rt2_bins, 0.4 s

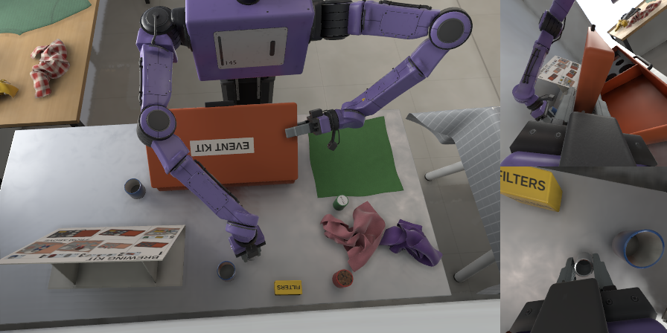R 646 -43 37, 23 8 -97, 34 -94 0, 34. L 297 106 175, 14 -98 -12, -63 1 -77, 34. Base. Camera 817 -49 1111, -40 2 -92, 8 100 -1

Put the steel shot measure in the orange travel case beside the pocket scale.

0 127 128 134 128 128 128 184 128 128 128 128 128 128 164 128 128 128
